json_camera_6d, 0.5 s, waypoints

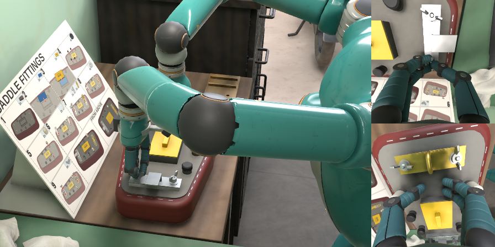R -33 6 1484, -1 83 56, 97 15 -20, 32, tips 0 -24 144, 12 25 145, -12 25 145. L -105 102 1308, -1 83 56, -21 54 -81, 0, tips 0 4 143, 12 -10 146, -12 -8 146. Base. Camera 912, 1 -83 -56
{"right": {"position": [-0.033, 0.006, 1.484], "rotation": [0.247, -0.539, 0.805, 0.969, 0.147, -0.199], "gripper": 0.032, "thumb": [0.000, -0.024, 0.144], "index": [0.012, 0.025, 0.145], "middle": [-0.012, 0.025, 0.145]}, "left": {"position": [-0.105, 0.102, 1.308], "rotation": [0.978, 0.125, -0.165, -0.207, 0.542, -0.815], "gripper": 0.000, "thumb": [0.000, 0.004, 0.143], "index": [0.012, -0.010, 0.146], "middle": [-0.012, -0.008, 0.146]}, "base": [0.000, 0.000, 0.000]}

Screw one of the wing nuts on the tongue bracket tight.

{"right": {"position": [-0.033, 0.013, 1.490], "rotation": [0.250, -0.540, 0.804, 0.968, 0.145, -0.204], "gripper": 0.039, "thumb": [0.000, -0.028, 0.145], "index": [0.012, 0.027, 0.147], "middle": [-0.012, 0.027, 0.147]}, "left": {"position": [-0.107, 0.103, 1.309], "rotation": [0.798, 0.341, -0.497, -0.602, 0.444, -0.664], "gripper": 0.000, "thumb": [0.000, -0.023, 0.123], "index": [0.012, 0.016, 0.131], "middle": [-0.012, 0.018, 0.130]}, "base": [0.000, 0.000, 0.000]}
